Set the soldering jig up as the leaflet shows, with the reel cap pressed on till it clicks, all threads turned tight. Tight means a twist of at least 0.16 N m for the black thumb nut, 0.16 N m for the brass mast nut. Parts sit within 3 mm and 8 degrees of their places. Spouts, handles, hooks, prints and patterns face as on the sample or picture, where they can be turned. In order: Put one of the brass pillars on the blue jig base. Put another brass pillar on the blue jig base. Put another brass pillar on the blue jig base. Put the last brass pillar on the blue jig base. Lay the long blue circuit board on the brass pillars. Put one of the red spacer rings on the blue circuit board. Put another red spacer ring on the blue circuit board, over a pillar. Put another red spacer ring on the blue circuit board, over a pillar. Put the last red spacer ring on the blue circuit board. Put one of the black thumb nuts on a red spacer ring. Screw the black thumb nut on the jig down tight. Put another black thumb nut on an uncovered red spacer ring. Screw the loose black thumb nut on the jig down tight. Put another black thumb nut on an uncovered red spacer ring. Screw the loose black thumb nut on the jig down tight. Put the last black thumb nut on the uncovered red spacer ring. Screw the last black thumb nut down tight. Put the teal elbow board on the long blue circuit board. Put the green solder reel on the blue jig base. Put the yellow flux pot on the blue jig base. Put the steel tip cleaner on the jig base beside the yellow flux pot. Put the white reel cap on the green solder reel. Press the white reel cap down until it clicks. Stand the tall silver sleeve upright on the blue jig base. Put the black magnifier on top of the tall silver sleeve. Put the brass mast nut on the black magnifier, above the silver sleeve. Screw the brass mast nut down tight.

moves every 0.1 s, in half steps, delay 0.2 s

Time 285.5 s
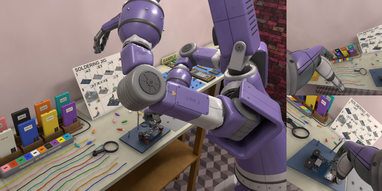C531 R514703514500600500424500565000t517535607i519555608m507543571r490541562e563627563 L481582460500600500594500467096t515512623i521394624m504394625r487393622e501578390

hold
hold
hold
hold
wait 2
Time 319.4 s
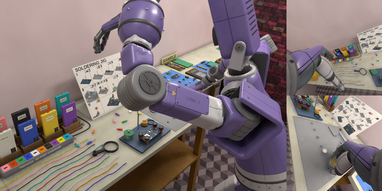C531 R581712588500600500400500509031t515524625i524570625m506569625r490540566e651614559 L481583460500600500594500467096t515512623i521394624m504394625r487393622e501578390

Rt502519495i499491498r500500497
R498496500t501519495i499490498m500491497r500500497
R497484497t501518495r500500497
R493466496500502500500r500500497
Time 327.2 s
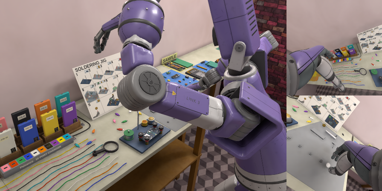C531 R574706578500600500424500564029t515525624i523569625m506569625r490540566e650608560 L481582460500600500594500467096t515512623i521394624m504394625r487393622e501578390

R497526497t500509500i500491500m500492500e480508514
R499522498t500507500i500493500m500494500e480502514
R500514498t500506499i500497499m500498499r500500499e486502509
Rt500501500i500498500m500498500r500500499e490496506
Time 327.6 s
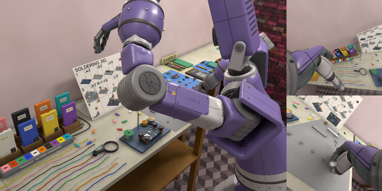C531 R573712577500600501423500564020t515529625i524564626m507565625r490540566e646611562 L481582460500600500594500467096t515512623i521394624m504394625r487393622e501578390

Rt500504500i500496500m500496500
Rt500503500r500500501
Rt500502500m500495500
Rt500504499m500499499r500501500
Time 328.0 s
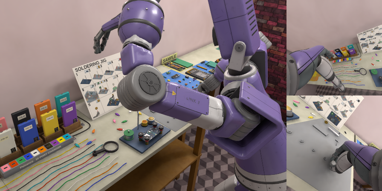C531 R573713577500600501423500564013t515533625i524560626m507561625r490540565e644611564 L481582460500600500594500467096t515512623i521394624m504394625r487393622e501578390

Rt501508497i499497498m500498498r500500497
R500498500t501510497i499497498
R497482497t501510497i499495498m499496498r500500497e502488499
R492466492m499495499r500500497e507480496
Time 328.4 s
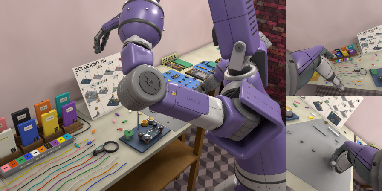C531 R573713577500600501424500564011t515534624i524559625m507561625r490541565e644611564 L481582460500600500594500467096t515512623i521394624m504394625r487393622e501578390

R470454472500496500500t500508498r500500497
R450452453500494500500r500500497
R430448438500492500500
R429454436500490500500r500501497
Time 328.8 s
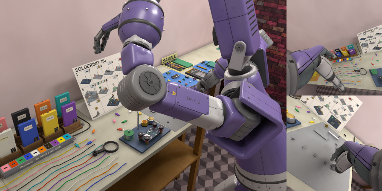C531 R569706573500600501423500563011t515534624i523559625m506560625r490540561e645608563 L481583460500600500594500467096t515512623i521394624m504394625r487393622e501578390

R424454432500490500500
R422456432500490500500
R422460432500490500500r500501498
R421462434498492500500
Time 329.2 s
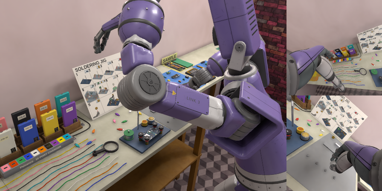C531 R554696560500600501419500558011t515534624i523559625m506560625r490541558e637610567 L481582460500600500594500467096t515512623i521394624m504394625r487393622e501578390

R419462433498492500500
R419464433500490500500
R417466433500490502500
R415468432500490502500e381510507
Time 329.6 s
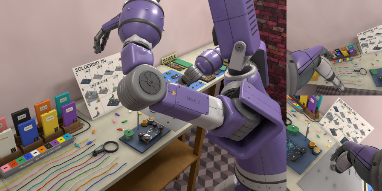C531 R538689546500600500415500553011t515534624i523559625m506560625r490542556e621615573 L481582460500600500594500467096t515512623i521394624m504394625r487393622e501578390

R415470432500492500500
R415472432500490500500
R415476432500490500500
R413480432500490500500
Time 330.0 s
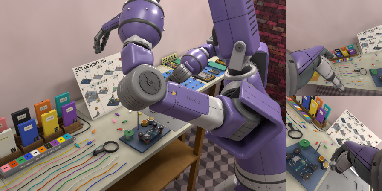C531 R521682532500600500412500547011t515534624i523559625m506560625r490542556e597618575 L481582460500600500594500467096t515512623i521394624m504394625r487393622e501578390

R413488432500492500500e390502463
R413500434500492502500e399502457
R416520439500490502500
R425542445500490502500
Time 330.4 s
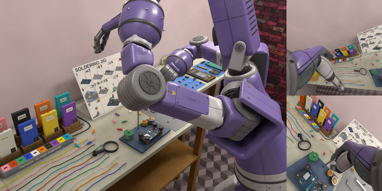C531 R503679519500600500409500541011t515534624i523559625m506560625r490542556e574619569 L481582460500600500594500467096t515512623i521394624m504394625r487393622e501578390

R446568460500492500500
R466582478500494500500
R485572492e488534483
R496554499500498502500
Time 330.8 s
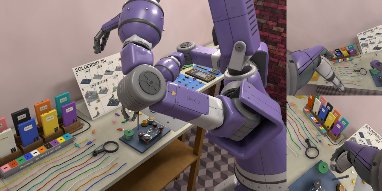C531 R489689508501600500407501536011t515534624i523559625m506560625r490542556e558624560 L481582460500600500594500467096t515512623i521394624m504394625r487393622e501578390

R500528502
hold
hold
R502500500
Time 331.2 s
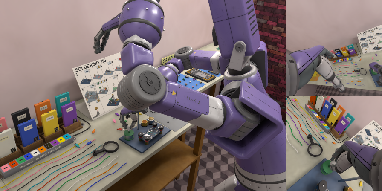C531 R488698508500600500406500534011t515534624i523559625m506560625r490542556e556629557 L481582460500600500594500467096t515512623i521394624m504394625r487393622e501578390

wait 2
R500502500
R500506500
R500508498
R502510499
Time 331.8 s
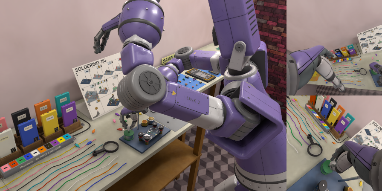C531 R488698508500600500406500535011t515534624i523559625m506560625r490542556e556629557 L481582460500600500594500467096t515512623i521394624m504394625r487393622e501578390

R502510499
R500510500
R500508500
R500510500
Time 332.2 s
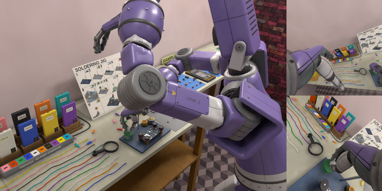C531 R488700508500600500406500535011t515534624i523559625m506560625r490542556e557631557 L481582460500600500594500467096t515512623i521394624m504394625r487393622e501578390

R500510500
R500510500
R500508500
hold
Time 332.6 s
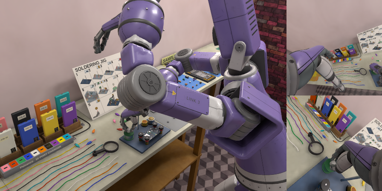C531 R488702508500600500406500535010t515534624i524559625m506560625r490542556e557632557 L481582460500600500594500467096t515512623i521394624m504394625r487393622e501578390

hold
hold
Rt501505499i500498500m500498499
Rt500499500i500499500m500500501
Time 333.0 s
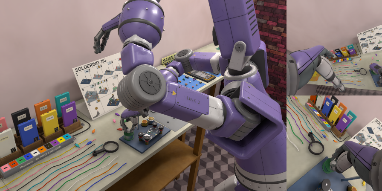C531 R488703508500600500406500535010t515534624i524559625m506559625r490542556e557632556 L481582460500600500594500467096t515512623i521394624m504394625r487393622e501578390

Ri500501500m500501500
Rt500498500i500502500m500502500
R500500500t500498500i500503500m500503500
Rt500497500i500503500m500503500
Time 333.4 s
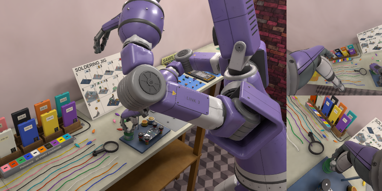C531 R488703508500600500406500535012t515533624i524560625m506560625r490542556e557632556 L481582460500600500594500467096t515512623i521394624m504394625r487393622e501578390

Rt500494500i500507500m500506500r500499504
Rm500506500r500499505
Rr500499505
Rr500499506
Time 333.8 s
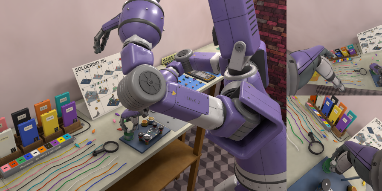C531 R488703508500600500406500535022t514528624i524565625m506565625r490541558e557632556 L481582460500600500594500467096t515512623i521394624m504394625r487393622e501578390

Rt501499500r500499505
hold
hold
Rr500500501
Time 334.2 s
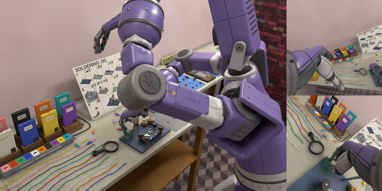C531 R488703508500600500406500535027t515526624i524568625m506568625r490540565e557632556 L481582460500600500594500467096t515512623i521394624m504394625r487393622e501578390

R500492502
R498480501
R490474506m501500500
R482478508
R476486513e490484498
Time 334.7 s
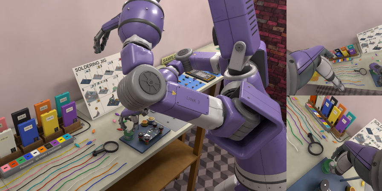C531 R488700508500600500406500534028t515526624i524568625m506568625r490540566e557631557 L481582460500600500594500467096t515512623i521394624m504394625r487393622e501578390

R472494512
R477498511
hold
hold
